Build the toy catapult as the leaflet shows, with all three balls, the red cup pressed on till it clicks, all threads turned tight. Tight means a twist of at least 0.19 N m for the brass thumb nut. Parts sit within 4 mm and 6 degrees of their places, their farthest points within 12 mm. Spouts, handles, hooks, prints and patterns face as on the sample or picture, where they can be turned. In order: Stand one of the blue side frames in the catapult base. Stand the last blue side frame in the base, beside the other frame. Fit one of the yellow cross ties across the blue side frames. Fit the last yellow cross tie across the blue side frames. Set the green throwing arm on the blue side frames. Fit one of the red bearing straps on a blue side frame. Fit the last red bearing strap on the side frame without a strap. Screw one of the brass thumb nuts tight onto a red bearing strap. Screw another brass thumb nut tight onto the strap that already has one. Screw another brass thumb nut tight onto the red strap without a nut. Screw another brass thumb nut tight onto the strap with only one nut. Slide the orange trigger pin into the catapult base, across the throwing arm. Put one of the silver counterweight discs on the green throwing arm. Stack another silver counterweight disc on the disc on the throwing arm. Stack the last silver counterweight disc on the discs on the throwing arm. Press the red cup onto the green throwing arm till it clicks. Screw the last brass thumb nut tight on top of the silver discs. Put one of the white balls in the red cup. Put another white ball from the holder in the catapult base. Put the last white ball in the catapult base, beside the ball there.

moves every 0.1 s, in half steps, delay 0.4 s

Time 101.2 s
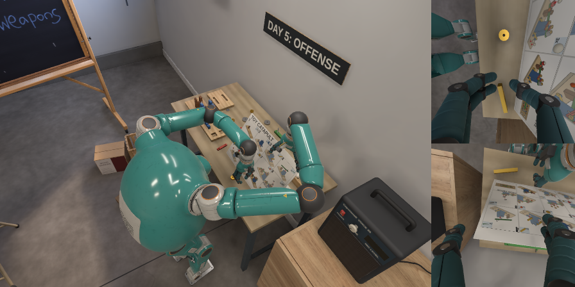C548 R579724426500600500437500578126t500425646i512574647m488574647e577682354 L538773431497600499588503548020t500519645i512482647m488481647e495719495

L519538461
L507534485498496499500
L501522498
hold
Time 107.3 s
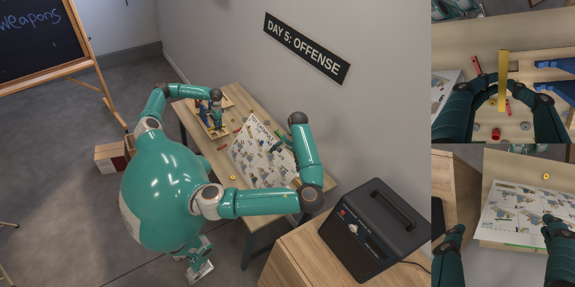C548 R579724426500600500437500578126t500425646i512574647m488574647e577682353 L503772530501600497464503593007t500512645i512488646m488488647e428713536

L490532521
L498518506
L500506500
hold
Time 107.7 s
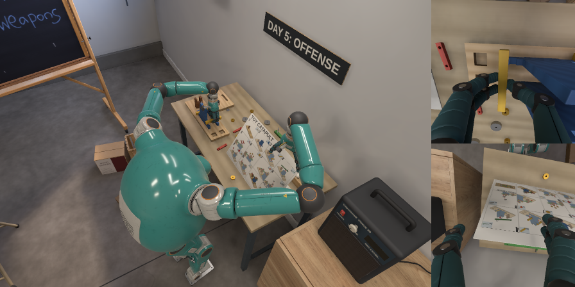C548 R579724426500600500437500578126t500425646i512574647m488574647e577682354 L498777549501600497454503589007t500512645i512488646m488488647e424714536

hold
L500502500
L502504501503500500500
L503508500504502501500t500472484
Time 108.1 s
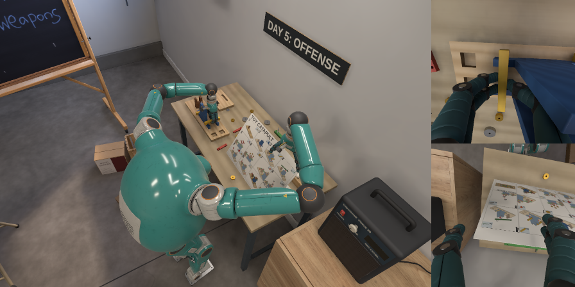C548 R579724426500600500437500578126t500425646i512574647m488574647e577682354 L496781552501600497454503589007t500512645i512488646m488488647e423716536

L503510500
L502512501
L499512502
L498512499
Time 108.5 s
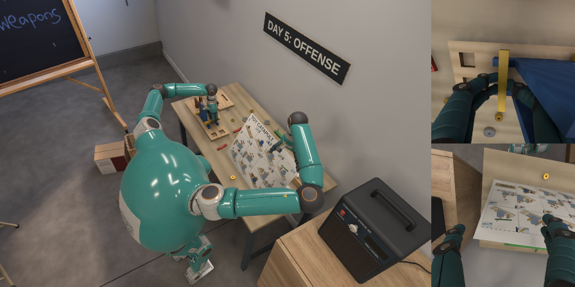C548 R579724426500600500437500578126t500425646i512574647m488574647e577682354 L496782552501600499454502589007t500512645i512488646m488488647e423716536

L500512500
L500516500
L500520500
L500516500
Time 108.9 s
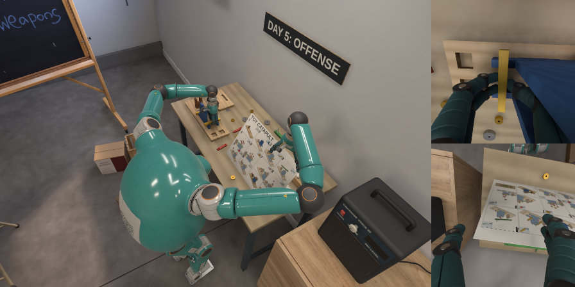C548 R579724426500600500437500578126t500425646i512574647m488574647e577682354 L497784552501600499454501589007t500512645i512488646m488488647e424717536

L500514500
L500518500
L502500501
hold
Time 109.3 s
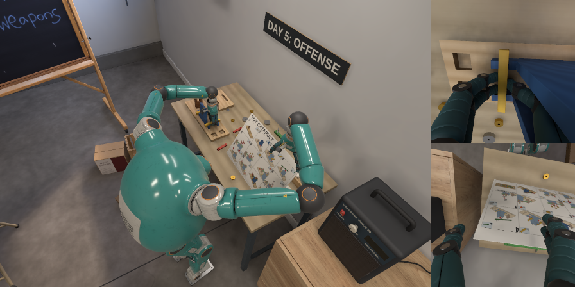C548 R579724426500600500437500578126t500425646i512574647m488574647e577682354 L497786552501600500455501589007t500512645i512488646m488488646e424718536

hold
L500498500
hold
hold
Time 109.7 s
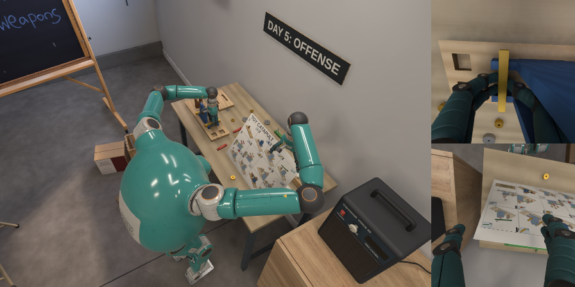C548 R579724426500600500437500578126t500425646i512574647m488574647e577682354 L497786552500600499455501589007t500512645i512488646m488488646e424718536

L500504500
L500508500
L500512500
L500514500
hold
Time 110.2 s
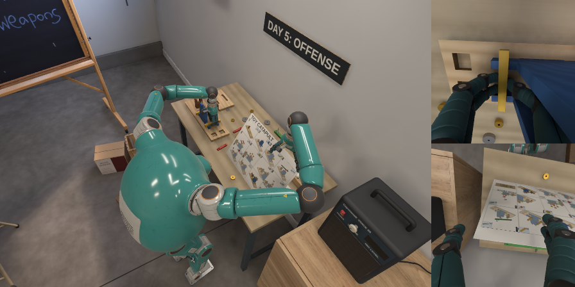C548 R579724426500600500437500578126t500425646i512574647m488574647e577682354 L497786552501600499454501589007t500512645i512488646m488488646e424718536

hold
L500512500
hold
hold
